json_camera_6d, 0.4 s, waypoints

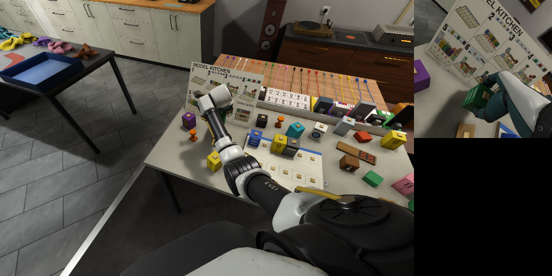R 68 -115 862, 0 63 77, 27 -74 61, 47, tips 15 16 125, 23 78 126, 6 78 125, -10 41 57, -21 40 52. Base. Head -24 50. Camera 695, 0 -64 -77
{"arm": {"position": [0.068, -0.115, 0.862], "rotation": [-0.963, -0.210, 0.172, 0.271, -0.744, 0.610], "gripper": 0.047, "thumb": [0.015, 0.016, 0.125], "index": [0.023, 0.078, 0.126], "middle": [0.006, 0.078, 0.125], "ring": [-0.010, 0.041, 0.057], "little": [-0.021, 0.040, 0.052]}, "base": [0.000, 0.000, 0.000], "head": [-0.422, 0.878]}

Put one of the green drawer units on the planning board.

{"arm": {"position": [0.068, -0.159, 0.810], "rotation": [-0.984, 0.135, -0.113, -0.176, -0.759, 0.627], "gripper": 0.032, "thumb": [0.018, 0.049, 0.115], "index": [0.022, 0.060, 0.122], "middle": [0.005, 0.061, 0.121], "ring": [-0.010, 0.042, 0.056], "little": [-0.021, 0.041, 0.052]}, "base": [0.000, 0.000, 0.000], "head": [-0.422, 0.878]}
